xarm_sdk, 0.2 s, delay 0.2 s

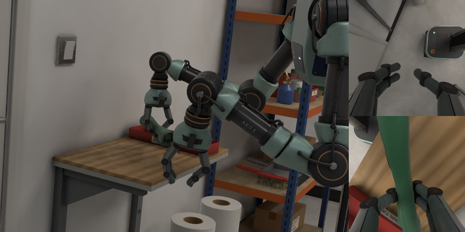R 511 -329 941, -4 4 -100, 95 32 -2, 0, tips 0 -12 143, 12 1 145, -12 1 145. L 383 209 958, 14 -22 -97, -99 0 -14, 26, tips 0 22 145, 12 -21 147, -12 -21 146. Base. Camera 319 1548 1355, 7 -98 -18, -99 -9 11
right.set_servo_cartesian([511.1, -328.9, 941.5, -178.7, -3.0, 108.5])
right.set_gripper_position(0)
right.move_thumb(0.0, -12.4, 142.5)
right.move_index(11.5, 1.2, 144.7)
right.move_middle(-11.5, 1.4, 144.9)
left.set_servo_cartesian([382.5, 209.5, 957.5, -171.8, -12.3, -91.5])
left.set_gripper_position(175)
left.move_thumb(0.0, 22.2, 145.4)
left.move_index(11.5, -20.7, 146.5)
left.move_middle(-11.5, -21.0, 146.5)
base.move(0.0, 0.0, 0.0)

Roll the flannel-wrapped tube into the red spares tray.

right.set_servo_cartesian([509.1, -367.4, 942.8, -178.7, -4.2, 126.4])
right.move_thumb(0.0, -2.4, 138.5)
right.move_index(11.5, -7.9, 140.5)
right.move_middle(-11.5, -8.0, 140.4)
left.set_servo_cartesian([382.4, 209.7, 957.5, -171.9, -12.3, -91.5])
left.move_thumb(0.0, 21.7, 145.4)
left.move_index(11.5, -20.8, 146.5)
left.move_middle(-11.5, -21.1, 146.4)
base.move(0.2, -0.1, 0.0)
